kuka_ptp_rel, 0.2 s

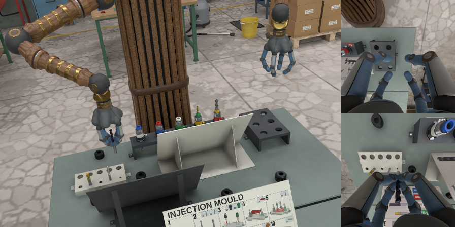R joints 66 81 -115 116 70 -71 10, 555 -327 1025, 1 0 -100, 70 71 1, 6, tips 0 -13 177, 13 0 178, 0 13 177, -13 0 178. L joints 94 106 -120 131 83 -57 -10, 397 520 1128, 0 0 -100, -71 71 0, 58, tips 0 39 179, 39 0 179, 0 -38 179, -39 0 178. Torso joints 559. Base. Camera 1788 -273 1884, -84 14 -53, 23 97 -10

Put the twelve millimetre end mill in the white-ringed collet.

R: PTP_REL {A1 -3.00, A2 -0.45, A3 0.41, A4 4.17, A5 -1.41, A6 -2.07, A7 7.08}
R: GRIP(0.0)
L: PTP_REL {A1 0.05, A2 0.06, A3 0.06, A4 0.03, A5 0.08, A6 -0.01, A7 -0.04}
L: GRIP(57.3)
